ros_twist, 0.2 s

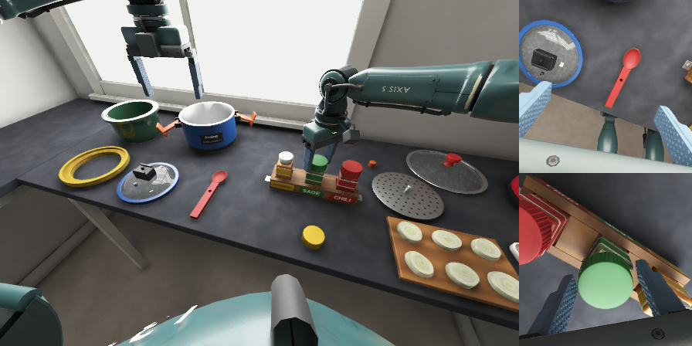R 542 -100 102, 0 0 -100, -58 82 0, 64. L 540 262 280, 0 1 -100, 0 -100 -1, 110. Base. Camera 112 10 440, 73 9 -67, 12 -99 0

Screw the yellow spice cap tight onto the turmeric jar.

right_twist: {linear: {x: -0.003, y: 0.000, z: 0.047}, angular: {x: 0.00, y: 0.00, z: 0.08}}
right_gripper: {position: 0.064}
left_twist: {linear: {x: 0.000, y: 0.000, z: 0.000}, angular: {x: 0.00, y: 0.00, z: 0.00}}
left_gripper: {position: 0.110}
cmd_vel: {linear: {x: 0.000, y: 0.000}, angular: {z: 0.00}}
